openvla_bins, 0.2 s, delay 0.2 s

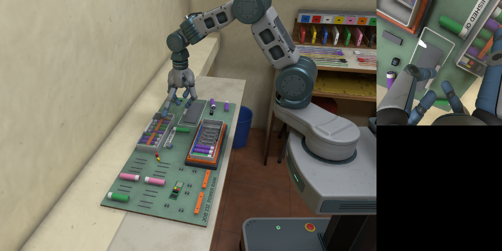R -23 -91 1176, 4 81 58, -85 -28 44, 21, tips 0 -20 157, 126 0 136, 0 20 157, -20 0 125. Base. Camera 686, -3 -81 -59

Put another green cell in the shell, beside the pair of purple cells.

119 114 155 129 175 163 33 128 128 128 128 128 128 128 128 128 128 128 128 128 128 128
